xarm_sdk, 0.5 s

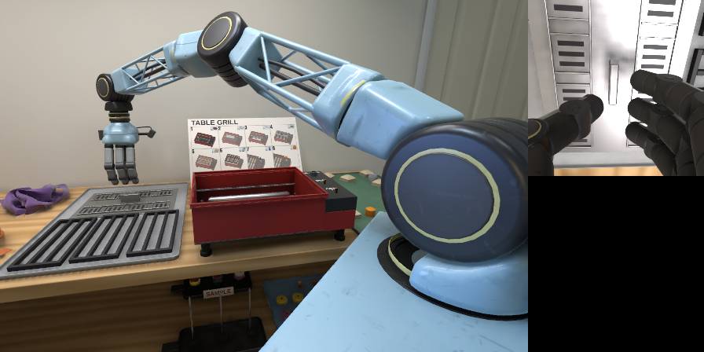R 956 -70 97, -5 5 -100, -75 65 7, 24, tips 0 -25 176, 30 22 178, 0 22 178, -30 22 178. Base. Camera 66 360 372, 57 -76 -30, -80 -60 0
arm.set_servo_cartesian([956.0, -69.6, 97.3, 176.1, 0.4, -131.0])
arm.set_gripper_position(133)
arm.move_thumb(0.0, -24.9, 176.0)
arm.move_index(30.3, 22.3, 178.0)
arm.move_middle(0.0, 22.2, 178.1)
arm.move_ring(-30.3, 22.1, 177.7)
base.move(0.0, 0.0, 0.0)

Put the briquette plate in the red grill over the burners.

arm.set_servo_cartesian([955.2, -70.0, 86.8, 176.3, 0.5, -131.0])
arm.set_gripper_position(132)
arm.move_thumb(0.0, -25.3, 176.1)
arm.move_index(30.3, 22.7, 178.0)
arm.move_middle(0.0, 22.6, 178.1)
arm.move_ring(-30.3, 22.2, 177.6)
